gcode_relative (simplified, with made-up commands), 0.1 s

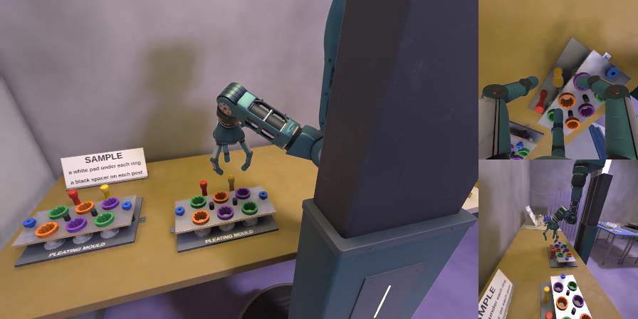R 284 181 136, 0 0 -100, -100 -6 0, 72, tips 0 -45 152, 38 22 152, -38 22 152. Base. Camera -341 284 511, 85 -18 -49, -23 -97 -3

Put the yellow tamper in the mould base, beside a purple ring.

G91 G1 X0.0 Y0.1 Z16.5 A0.0 B0.0 C0.0 S85.3
